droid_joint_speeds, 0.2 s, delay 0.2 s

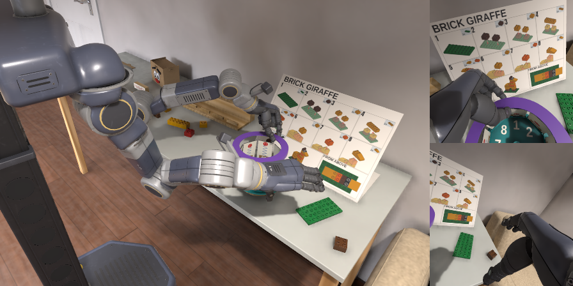R joints -1 24 72 121 28 -87 -37, 399 -470 198, 49 -4 -87, 77 -45 45, 96, tips 15 -12 123, 21 106 124, 4 106 125, -13 107 122, -28 104 102. L joints -45 58 0 48 -16 -65 66, 581 -253 159, 5 -47 -88, -99 -17 4, 7, tips 16 -30 125, 17 -60 126, 6 -45 62, -10 -43 55, -22 -42 51. Torso joints 553. Camera -80 -779 710, 50 64 -58, 79 -61 1

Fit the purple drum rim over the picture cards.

[0.00, 0.00, 0.00, 0.00, 0.00, 0.00, 0.00, 0.00, 0.000, 0.000, 0.000, 0.000, 0.000, 0.000, 0.000, 0.000, 0.000, 0.000, 0.000, 0.000, 0.000, 0.000, 0.000, 0.00, -0.01, 0.00, -0.04, -0.04, 0.02, 0.05, 1.00, 0.000, 0.000, 0.000, 0.000, 0.000, 0.000, 0.000, 0.000, 0.000, 0.000, 0.000, 0.000, 0.000, 0.000, 0.000, 0.000]
